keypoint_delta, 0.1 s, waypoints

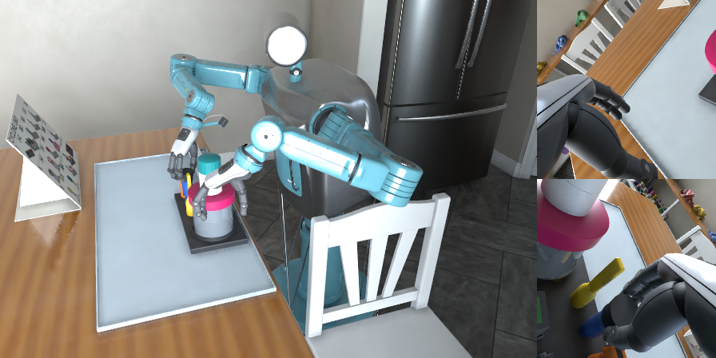R -247 672 1237, 0 100 0, -52 0 -85, 36, tips 15 20 124, 21 71 126, 4 71 125. L -103 586 900, 1 100 0, 100 -1 9, 74, tips 15 -2 125, 21 -91 126, 4 -91 125. Base. Camera 804, 0 49 87, 100 0 0

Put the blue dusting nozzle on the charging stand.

R500500500492500488507500511t500503500i500497500m500499500 L500500500505500501496500500t500501500i501500500m500500500 B501500500
